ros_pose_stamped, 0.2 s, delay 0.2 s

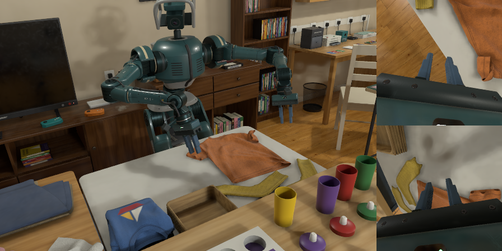R 582 -224 881, 31 14 -94, -88 -32 -34, 28. L 581 255 884, 32 -12 -94, -72 -68 -15, 28. Base. Camera 1540 -722 1496, -81 40 -42, 47 88 -6
right_pose: {position: {x: 0.5823, y: -0.2236, z: 0.8811}, orientation: {x: -0.808, y: 0.563, z: -0.088, w: 0.149}}
right_gripper: {position: 0.0283}
left_pose: {position: {x: 0.5811, y: 0.2549, z: 0.8836}, orientation: {x: -0.899, y: 0.402, z: -0.172, w: 0.009}}
left_gripper: {position: 0.0276}
base: {forward: 0.0000, left: 0.0000, turn_left: 0.000}

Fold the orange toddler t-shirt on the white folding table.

right_pose: {position: {x: 0.5822, y: -0.2234, z: 0.8812}, orientation: {x: -0.808, y: 0.563, z: -0.088, w: 0.149}}
left_pose: {position: {x: 0.5810, y: 0.2552, z: 0.8836}, orientation: {x: -0.899, y: 0.402, z: -0.172, w: 0.008}}
base: {forward: 0.0125, left: 0.0042, turn_left: 0.000}
